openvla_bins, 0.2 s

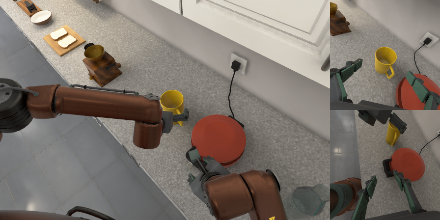R 113 190 688, -2 7 100, 66 -74 7, 60. L 8 0 847, 21 -24 95, 98 8 -20, 138. Camera 882, -12 -56 -82

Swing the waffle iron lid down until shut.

done
